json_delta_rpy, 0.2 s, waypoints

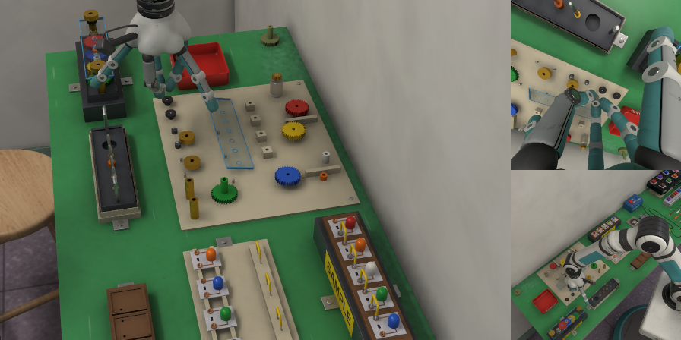R 544 119 90, 0 0 -100, 75 66 0, 8, tips 0 -12 147, 106 -34 135, 7 9 147, -7 9 147, -101 -33 138. Base. Camera 64 -922 904, 41 63 -66, 85 -53 1

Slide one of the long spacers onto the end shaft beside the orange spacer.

{"arm": {"position": {"x": -67.6, "y": -25.6, "z": 23.8}, "rotation": {"roll": -0.2, "pitch": 0.2, "yaw": -16.7}, "grip": 0.00, "thumb": {"thumb_x": 0.0, "thumb_y": 4.6, "thumb_z": -2.4}, "index": {"index_x": -0.1, "index_y": 0.1, "index_z": 0.1}, "middle": {"middle_x": -2.1, "middle_y": -2.3, "middle_z": -1.4}, "ring": {"ring_x": 2.7, "ring_y": -4.9, "ring_z": -2.9}, "little": {"little_x": -0.5, "little_y": -0.2, "little_z": -0.2}}, "base": {"forward": 0.8, "left": -0.4, "turn_left": 0.0}}
